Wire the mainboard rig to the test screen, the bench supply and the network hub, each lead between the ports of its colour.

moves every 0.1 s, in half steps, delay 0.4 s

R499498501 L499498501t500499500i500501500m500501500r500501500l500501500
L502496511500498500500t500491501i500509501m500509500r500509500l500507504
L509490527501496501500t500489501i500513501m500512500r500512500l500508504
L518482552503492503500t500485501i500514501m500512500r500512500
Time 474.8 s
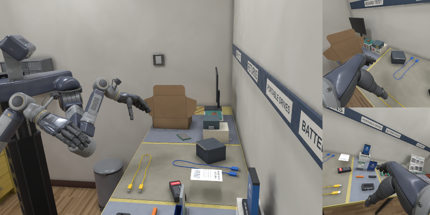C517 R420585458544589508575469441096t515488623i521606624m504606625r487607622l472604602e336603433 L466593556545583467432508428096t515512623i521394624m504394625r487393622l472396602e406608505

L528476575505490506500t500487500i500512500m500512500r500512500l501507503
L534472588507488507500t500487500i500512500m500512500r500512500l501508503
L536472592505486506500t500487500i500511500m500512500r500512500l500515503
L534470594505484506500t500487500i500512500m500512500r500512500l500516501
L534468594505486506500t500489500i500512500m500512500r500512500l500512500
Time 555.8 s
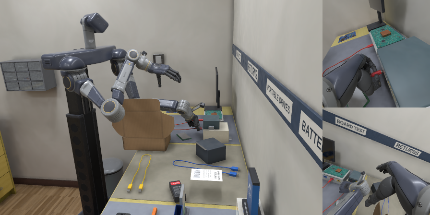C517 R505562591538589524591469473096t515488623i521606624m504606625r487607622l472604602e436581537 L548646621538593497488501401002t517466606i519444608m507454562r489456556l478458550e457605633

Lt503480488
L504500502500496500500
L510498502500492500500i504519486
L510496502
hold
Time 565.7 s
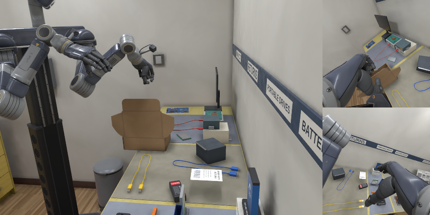C517 R435529504543589513580469450096t515488623i521606624m504606625r487607622l472604602e353551475 L480557562514599498469502405018t517476607i517430608m507457574r490460566l478461559e400552549

Lt500528508i504476505m498441537r496441550l493456547
Lt498517500i504488499m500452515r499442528l491434528
Lt498508498i502496499m500478501r501460505l492445504
Lm500491499r501482498l498472493
Lm500496500l501491496
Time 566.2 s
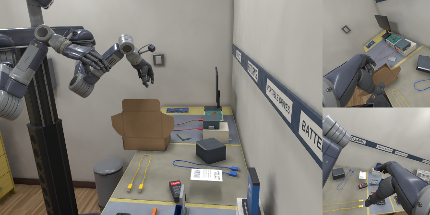C517 R434529504543589513580469449096t515488623i521606624m504606625r487607622l472604602e353551475 L479557561514599498469502405054t518494623i517407625m505443610r489458595l480465576e400552549

Ll501497498
Lt499499500i500501500m500501500r500500499
L491500511501500504500t499491501i500509501m500510500r500509500l500506503e496494496
L481500523502498509500t500487501i500513501m500512500r500512500l500511505e486486491
L464506541505498514500t500485501i500514500m500512500r500512500l500511505e472480487
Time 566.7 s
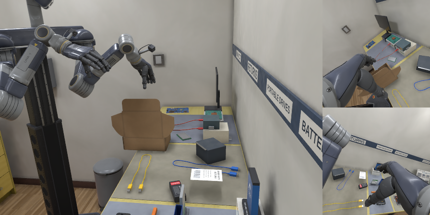C517 R434529504543589513580469449096t515488623i521606624m504606625r487607622l472604602e353551475 L479557561514599498469502405096t516512623i521395624m504394625r488394622l471397603e400552549

L448518559509498522500t500487500i500512500m500512500r500512500l500512503e460474485
L443538563509496524500t500487500i500512500m500512500r500512500l500512501e454472485
L452560555509496522500t500487500i500513500m500512500r500512500l500510500e452478489
L469564534508498515500t500488500i500512500m500512500r500512500l500509499e465492497
L487552515t500490500i500511500m500512500r500512500l500502499e481508503
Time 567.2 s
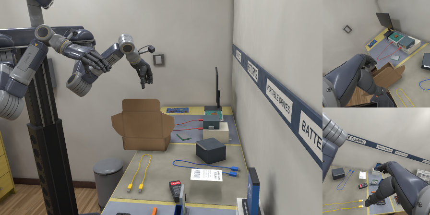C517 R434529504543589513580469449096t515488623i521606624m504606625r487607622l472604602e353551475 L475558566507600500470502405079t515500624i521408625m504405625r488404622l473409609e397549547

L497532506t500492500i500505500m500510500r500510500l500503500
L501512501t500498500i500504500m500505500r500505500l500503500
Lt500497500m500503500r500503500
Lt500496499i500504499
Lt501484496i500509498m500505498
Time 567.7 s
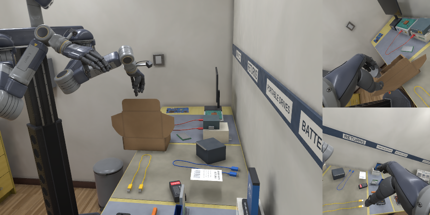C517 R434529504543589513580469449096t515488623i521606624m504606625r487607622l472604602e353551475 L464572577491599507471504404039t515481624i521427625m504425625r488425622l473424609e385547546

Lt500496500i500502500m500502500
Lt500503501i500497501m500499500
hold
hold
L500500503
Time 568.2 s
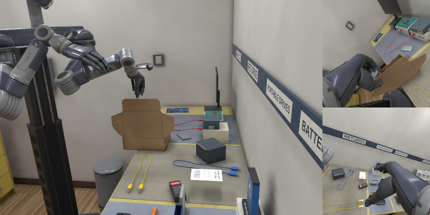C517 R434529504543589513580469449096t515488623i521606624m504606625r487607622l472604602e353551475 L464573577491599507471504404027t515474623i521433624m504430625r488429622l473427609e386547546

hold
hold
L498502504t500499500i500501500r500501500l500501500
L498508504m500501500
L497516503
L497528503
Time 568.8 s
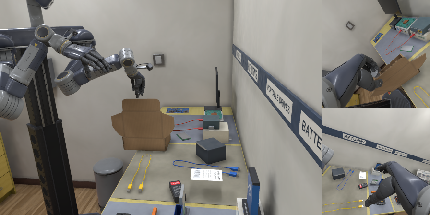C517 R434529504543589513580469449096t515488623i521606624m504606625r487607622l472604602e353551475 L465573577491599507471504404032t515476624i521430625m504429625r488429622l473427609e386547546

L498538504
L500542506
L500540503
L500532503
L497520503
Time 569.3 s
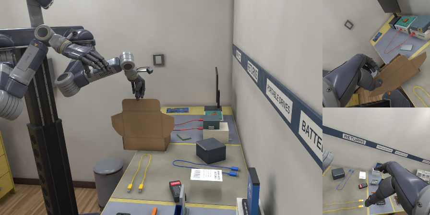C517 R434529504543589513580469449096t515488623i521606624m504606625r487607622l472604602e353551475 L464578578491599507471504404030t515475624i521431625m504430625r488430622l472428609e385549547

L497510503
hold
hold
hold
Lt500495500i500505500m500505500r500505500l500505500
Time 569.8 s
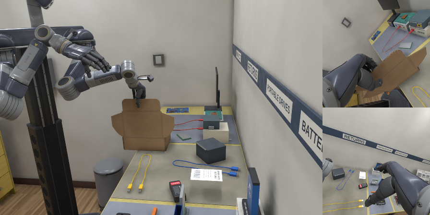C517 R434529504543589513580469449096t515488623i521606624m504606625r487607622l472604602e353551475 L464587578491599507471504404030t515475624i521431625m504430625r488430622l472428609e384554549

hold
Li500505500r500505500l500505500
Lt500496500i500506500m500505500r500505500l500505500
Lt500496500i500505500m500505500r500505500l500505500
Li500506500r500505500l500505500
Lt500496500i500506500m500505500r500505500l500505500
Lt500496500i500506500m500505500r500505500l500505500
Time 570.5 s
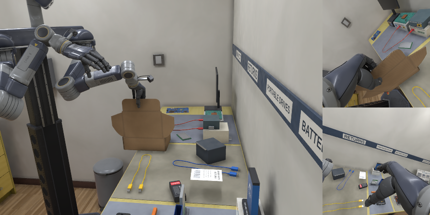C517 R434529504543589513580469449096t515488623i521606624m504606625r487607622l472604602e353551475 L464587578491599507471504404021t515471624i521436625m504435625r488435622l472433609e384555550

Lt500496500i500506500m500505500r500505500l500505500
Lt500496500i500506500m500505500r500505500l500505500
Lt499496500m500505500r500505500l500505500
Lt499500500i500503499m500502500r500505500l501505500
Lt500495498i500504498m500500499r500506500l501505500
